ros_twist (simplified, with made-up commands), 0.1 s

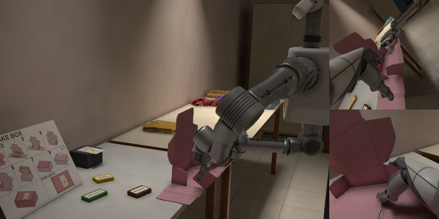R 517 -74 811, 29 84 -45, 94 -15 32, 69, tips 12 13 134, 25 100 135, 7 97 135, -12 93 131. L 407 207 894, 22 -22 -95, -27 92 -27, 104, tips 9 9 133, 25 -110 136, 7 -112 135, -11 -112 131. Base. Camera -41 1653 1429, 38 -90 -19, -92 -40 2

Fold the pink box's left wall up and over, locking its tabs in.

right_twist: {linear: {x: 0.000, y: 0.000, z: 0.000}, angular: {x: 0.00, y: 0.00, z: 0.00}}
right_gripper: {position: 0.077}
right_thumb: {thumb_x: 0.000, thumb_y: 0.000, thumb_z: 0.000}
right_index: {index_x: 0.000, index_y: 0.000, index_z: 0.000}
right_middle: {middle_x: 0.000, middle_y: 0.000, middle_z: 0.000}
right_ring: {ring_x: 0.000, ring_y: 0.000, ring_z: 0.000}
left_twist: {linear: {x: -0.026, y: 0.051, z: -0.030}, angular: {x: -0.27, y: -0.24, z: 0.42}}
left_gripper: {position: 0.104}
left_thumb: {thumb_x: 0.000, thumb_y: 0.000, thumb_z: 0.000}
left_index: {index_x: 0.000, index_y: 0.000, index_z: 0.000}
left_middle: {middle_x: 0.000, middle_y: 0.000, middle_z: 0.000}
left_ring: {ring_x: 0.000, ring_y: 0.000, ring_z: 0.000}
cmd_vel: {linear: {x: 0.000, y: 0.000}, angular: {z: 0.00}}
